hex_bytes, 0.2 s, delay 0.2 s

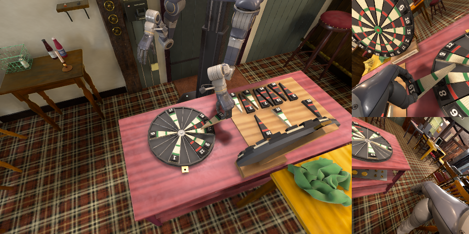R -193 703 974, 0 100 0, -50 0 -87, 96, tips 15 -12 123, 21 106 124, 4 106 125, -13 107 122, -28 104 102. L 229 783 565, 0 100 0, -55 0 83, 26, tips 15 -25 124, 23 -66 126, 6 -66 125, -10 -43 56, -22 -41 51. Base. Camera 887, -2 82 58, 100 3 0

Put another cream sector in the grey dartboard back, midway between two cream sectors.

7FB80080180080080000080080080080080080080080080080080080080080080083593C8087EC7FC6D9E10800800800800800800800800800800800800800800800800800800
